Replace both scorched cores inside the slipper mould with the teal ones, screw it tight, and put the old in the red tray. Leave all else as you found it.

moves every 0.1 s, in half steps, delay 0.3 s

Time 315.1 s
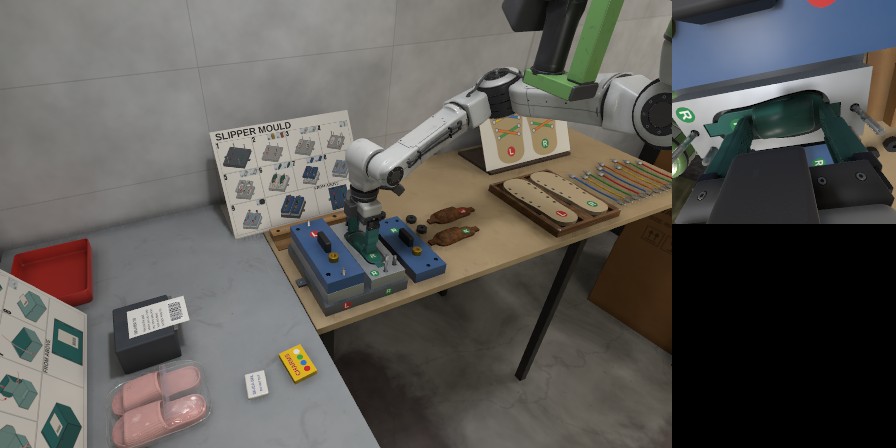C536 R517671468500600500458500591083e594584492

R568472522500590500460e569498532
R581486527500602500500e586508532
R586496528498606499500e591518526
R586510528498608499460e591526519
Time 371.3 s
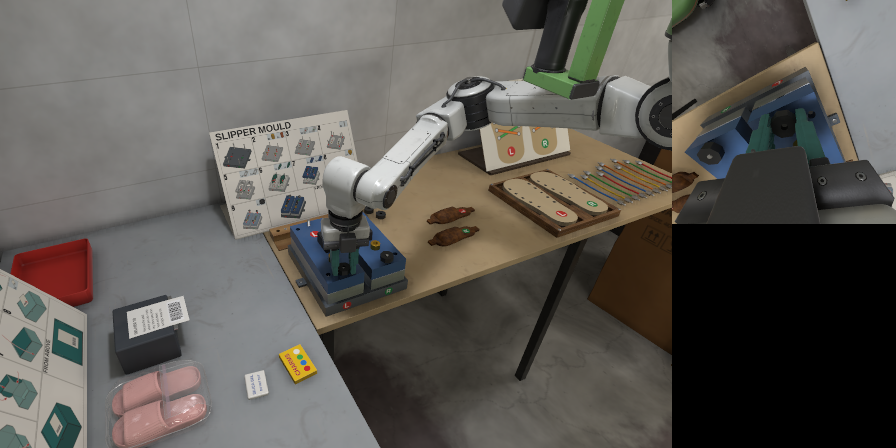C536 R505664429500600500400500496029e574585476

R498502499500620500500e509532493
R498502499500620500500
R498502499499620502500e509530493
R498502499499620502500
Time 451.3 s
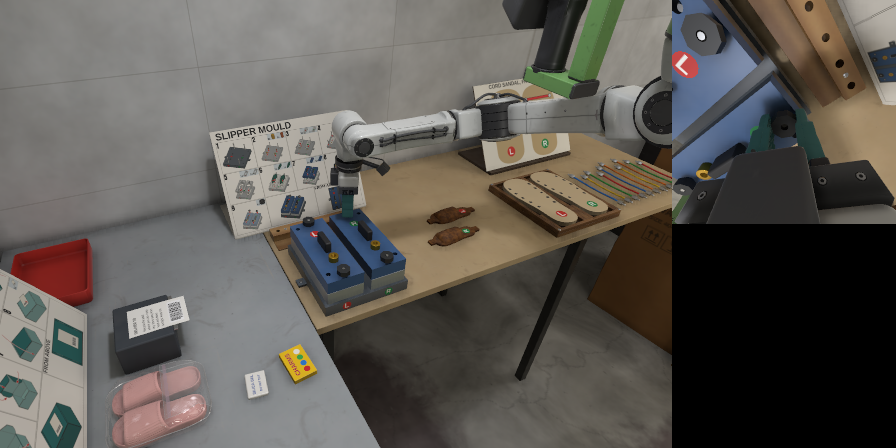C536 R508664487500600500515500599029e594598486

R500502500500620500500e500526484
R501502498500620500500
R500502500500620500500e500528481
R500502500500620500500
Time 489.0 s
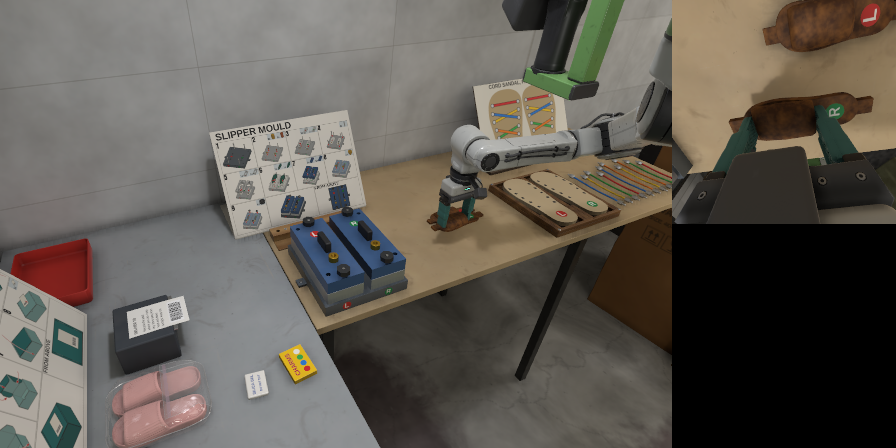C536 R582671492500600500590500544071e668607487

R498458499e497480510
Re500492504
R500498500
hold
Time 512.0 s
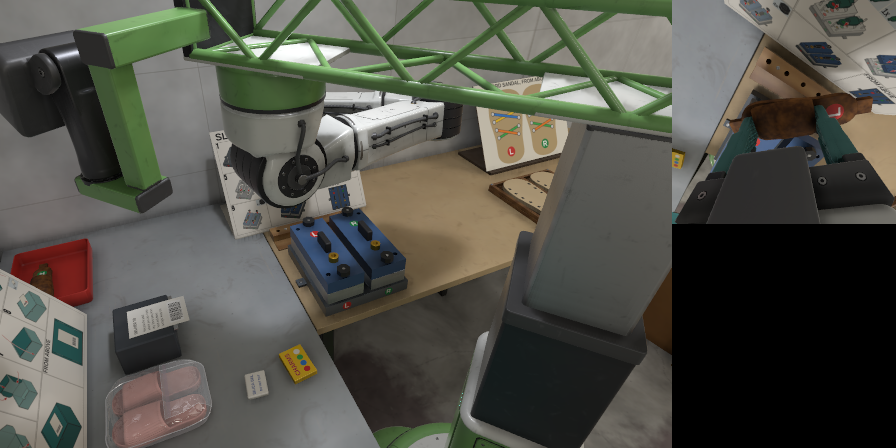C536 R470646492501600500534500594071e549581452

R380496459499480502500
R378498458499480502500
R378498458500482500500
R379498456500482500500
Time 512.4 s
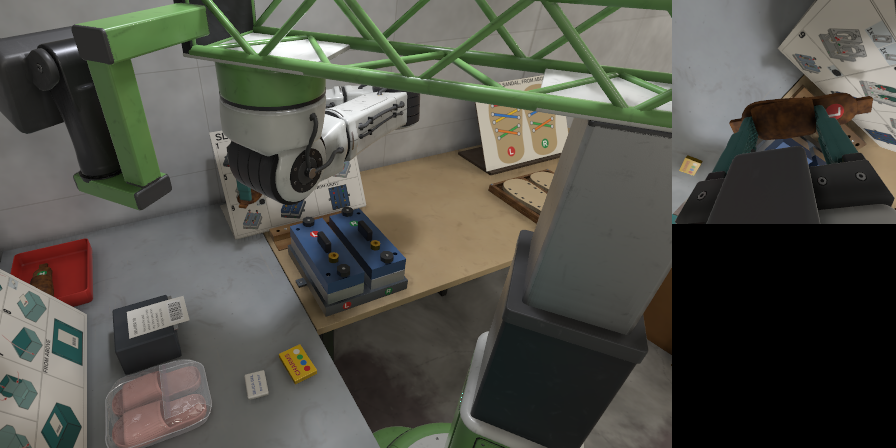C536 R444646483500600500521500598071e531582468

R382498456502480501500e375500535
R381498453501480503500e374500525
R381498453499482502500e374502516
R381500453499482502500e373506506
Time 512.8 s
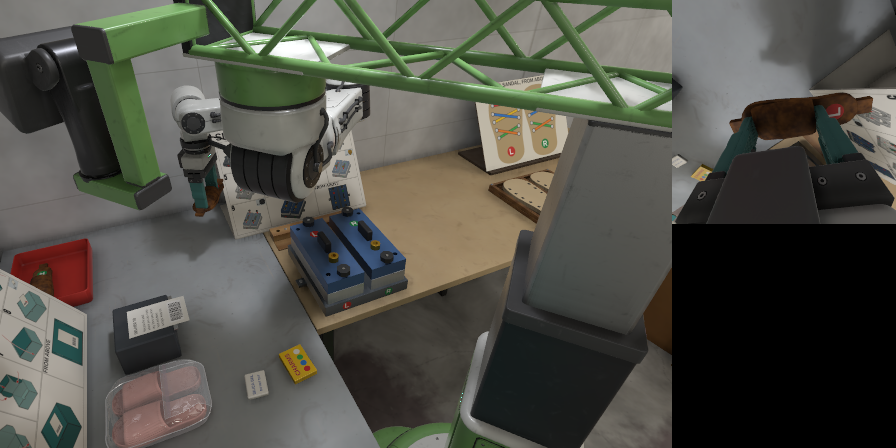C536 R417646475500600500506500600071e506584480

R382504451502480501500e374504497
R382508451502480501500e373504487
R382512451500482500500e378504479
R384516452499482502500
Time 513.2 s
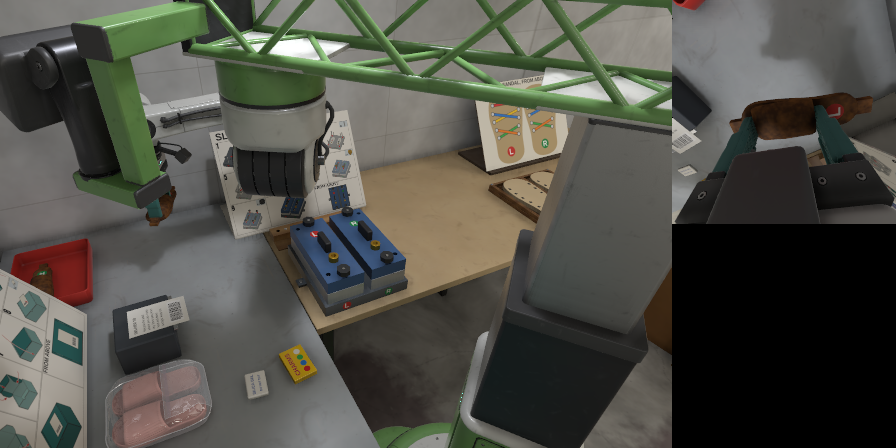C536 R392647465500600500492500600071e479584484

R387524452501480503500
R389534453502480501500
R391544456502482501500
R404564462499482502500e409530441
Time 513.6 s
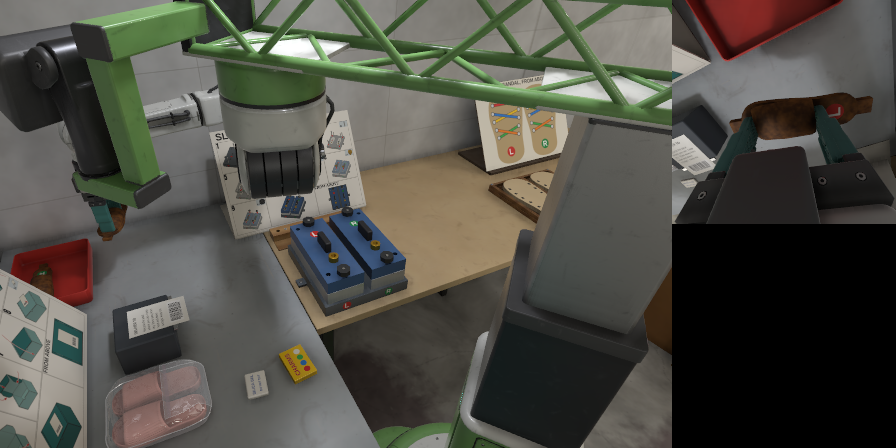C536 R366650455500600499478501598071e452586480

R421578469499482502500e425536442
R448580481502484501500e449536453
R475568492502488501500e473530470
R493538500
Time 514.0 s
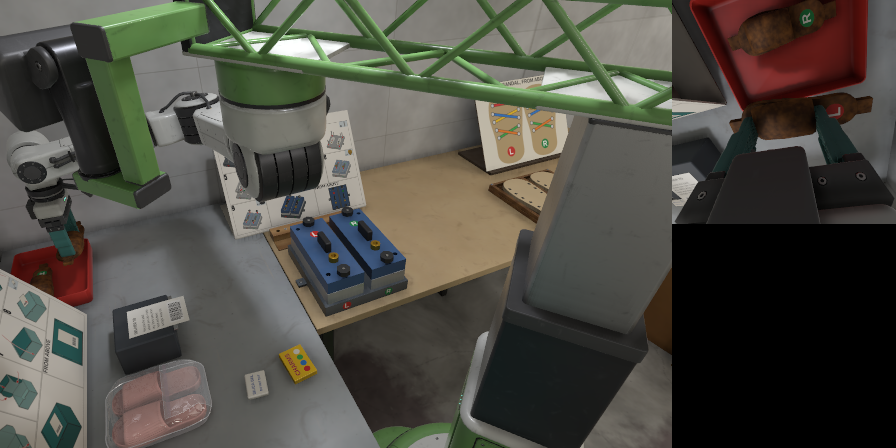C536 R344662445500600499464501593071e429591468

R501512503
hold
hold
hold
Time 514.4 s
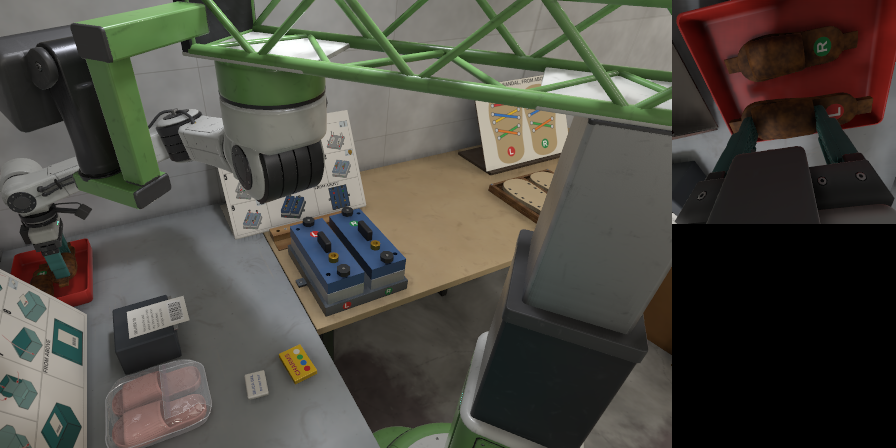C536 R338674443500600500458500591071e421598461

hold
hold
R501496503
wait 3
R500522500
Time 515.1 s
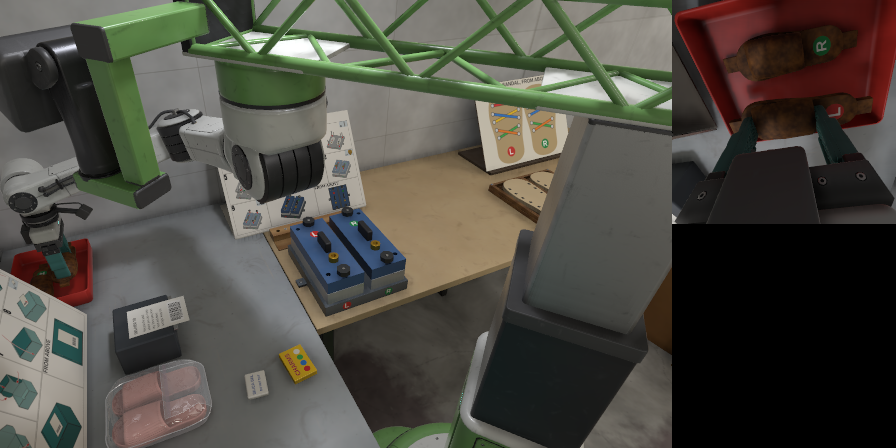C536 R339674444500600500458500591071e421598461

R500546500
R500554500
R498544499
R500528500
R500514500502500501512
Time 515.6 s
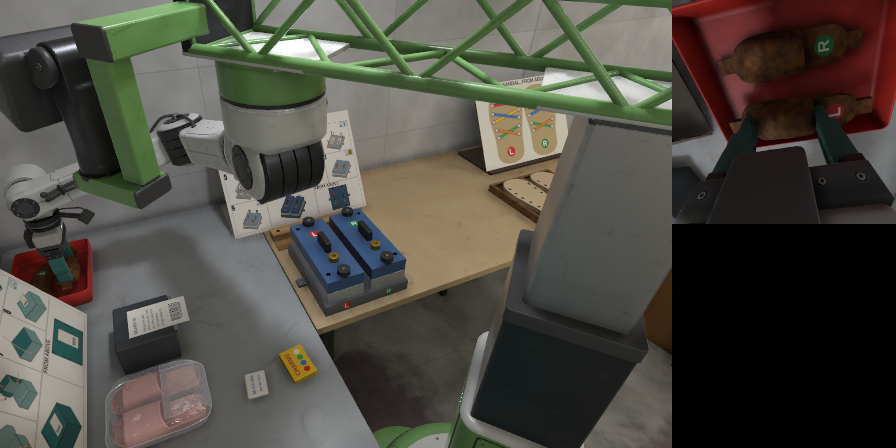C536 R339679444500600500458501591071e421601460

hold
hold
hold
hold
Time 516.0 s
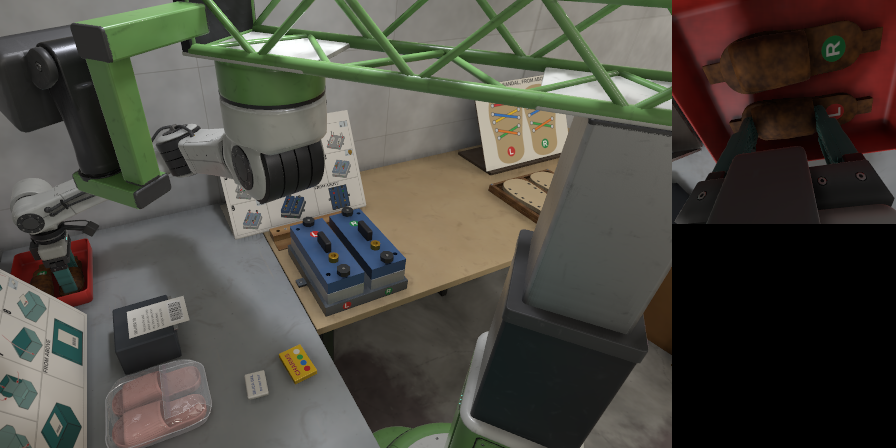C536 R338686444500600500458500591071e420605458

hold
hold
hold
R502476501
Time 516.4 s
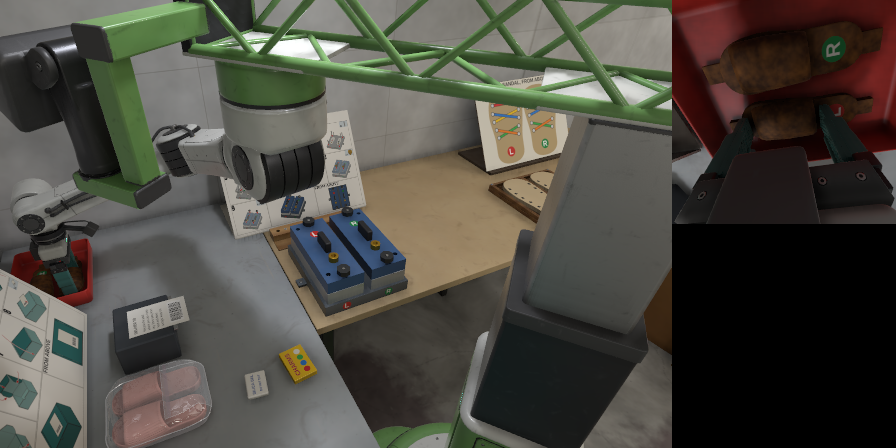C536 R338686444500600500458500591083e420605458

R502452501e502470515
R500440500
R500436500
R503416499
R508396498e509444524
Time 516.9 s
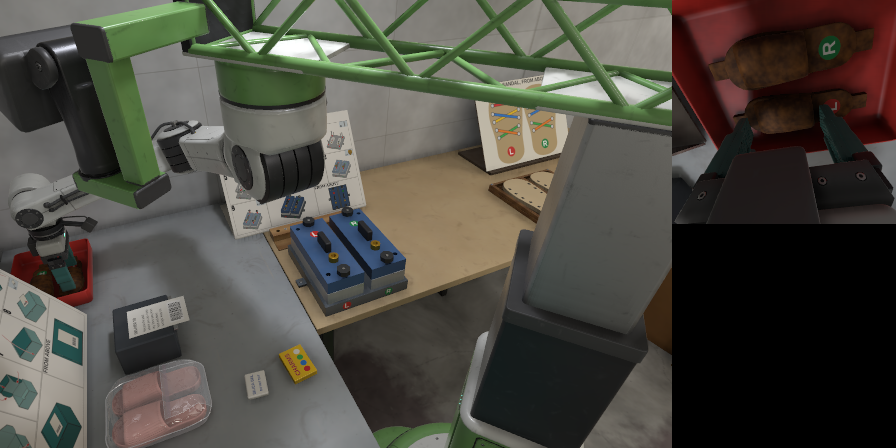C536 R338681444500600500458500591083e421602459

R518384492e516434528
R533386487e524436530
R556414480
R575452472
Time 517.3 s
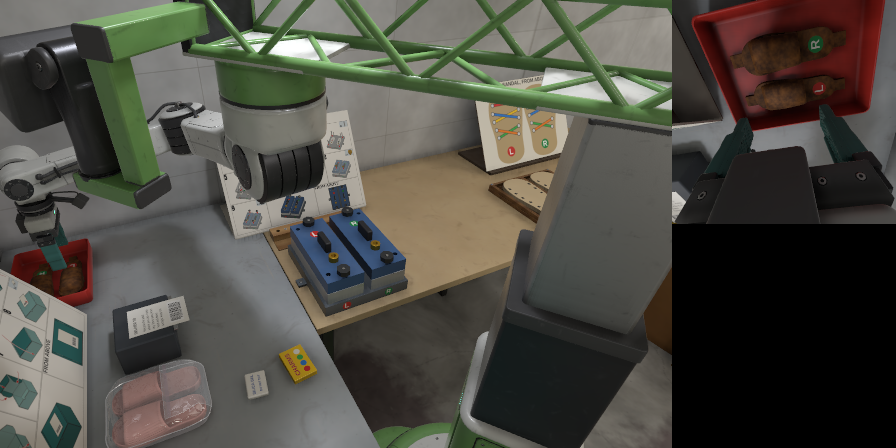C536 R339664444499600500458499591083e422593464

R579482472
R570494476e543496526
R541500485
hold
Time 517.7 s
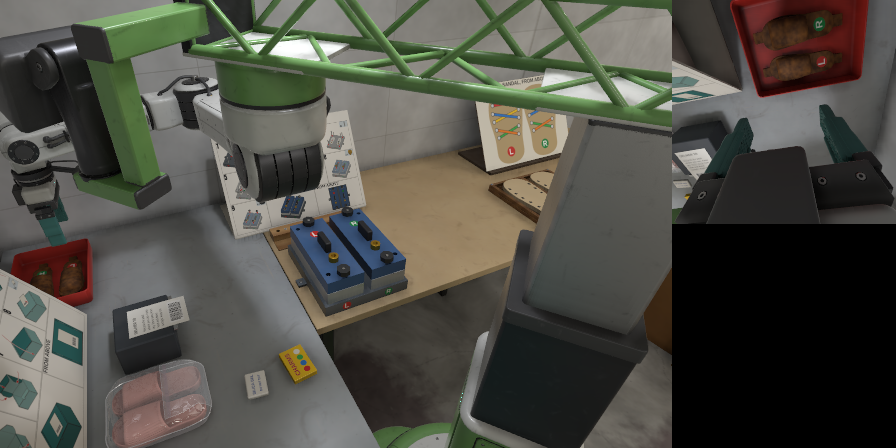C536 R350646439499600501458499591083e430583471

hold
hold
hold
hold
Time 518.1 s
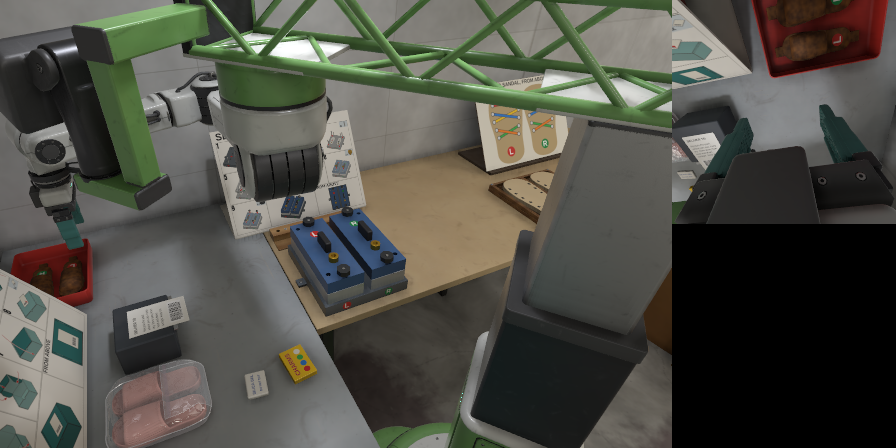C536 R360645436499600501458499591083e437583474

R501500498
hold
hold
R500500500
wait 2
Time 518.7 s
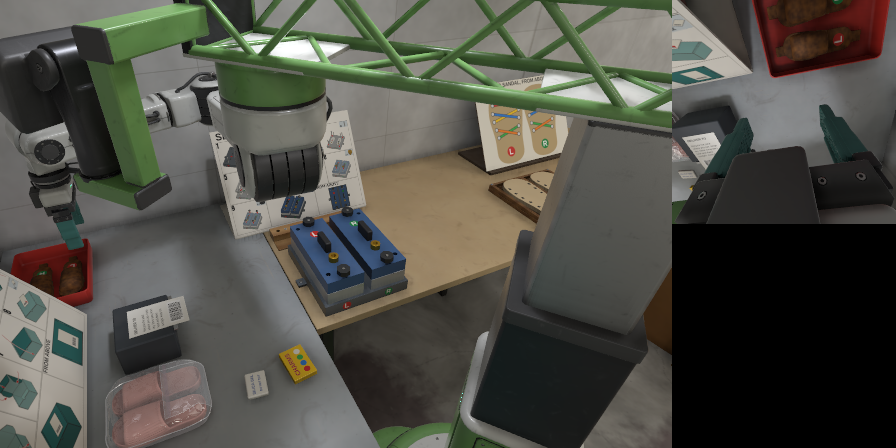C536 R360645436500600500458500591083e437583474

hold
hold
hold
hold
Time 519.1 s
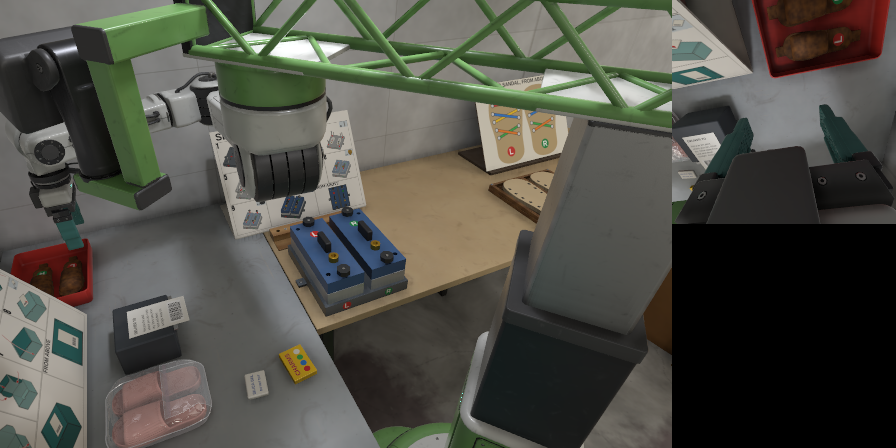C536 R359645436500600500458500591083e436583474

hold
hold
hold
hold
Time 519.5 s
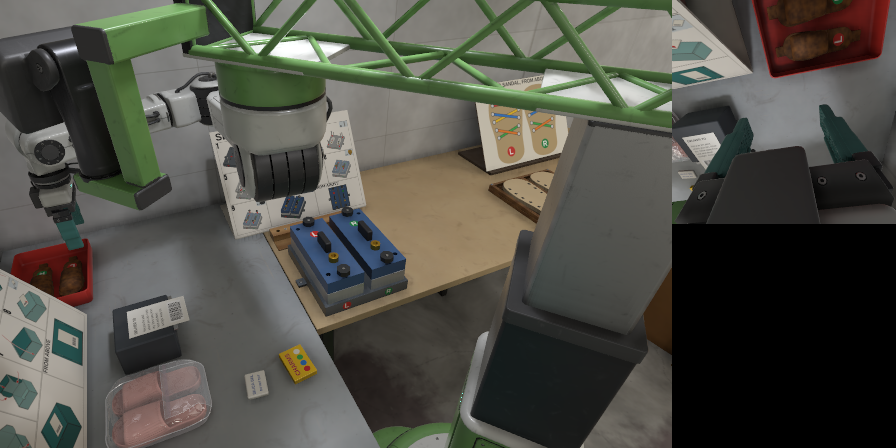C536 R359645436500600500458500591083e436583474

done
